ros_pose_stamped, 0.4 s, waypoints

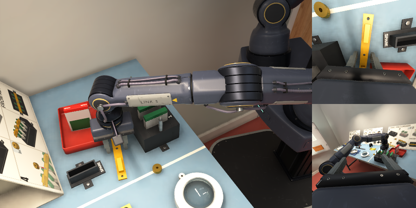R 222 -141 1185, 55 82 -15, 81 -57 -13, 110. L 675 124 863, 0 0 -100, 100 3 0, 40. Camera 653 658 1603, -13 -67 -73, -97 22 -3
right_pose: {position: {x: 0.2225, y: -0.1410, z: 1.1852}, orientation: {x: -0.693, y: -0.311, z: -0.552, w: 0.344}}
right_gripper: {position: 0.1100}
left_pose: {position: {x: 0.6748, y: 0.1237, z: 0.8630}, orientation: {x: -0.698, y: -0.716, z: 0.001, w: 0.001}}
left_gripper: {position: 0.0398}

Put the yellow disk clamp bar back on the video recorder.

right_pose: {position: {x: 0.2227, y: -0.1409, z: 1.1851}, orientation: {x: -0.692, y: -0.311, z: -0.553, w: 0.344}}
left_pose: {position: {x: 0.6749, y: 0.1244, z: 0.8631}, orientation: {x: -0.700, y: -0.715, z: 0.000, w: -0.001}}
left_gripper: {position: 0.0000}
